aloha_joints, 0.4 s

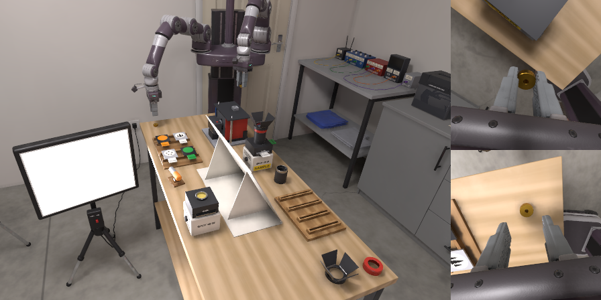R joints 33 68 -2 75 0 39 -138, 480 -466 93, -1 0 -100, -97 -26 0, 46. L joints -25 18 38 79 -4 37 160, 465 5 238, 13 -2 -99, -75 -66 -9, 24. Torso joints 816. Base. Camera 2040 -299 810, -84 12 -53, 12 99 4
[-0.444, 0.314, 0.669, 1.382, -0.067, 0.651, 2.784, 0.26, 0.583, 1.195, -0.030, 1.305, 0.000, 0.676, -2.416, 0.49, 0.816, 0.000, 0.000, 0.000]

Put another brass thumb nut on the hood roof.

[-0.445, 0.316, 0.669, 1.379, -0.066, 0.653, 2.785, 0.01, 0.582, 1.212, -0.024, 1.295, -0.003, 0.660, -2.414, 0.49, 0.816, 0.000, 0.000, 0.000]
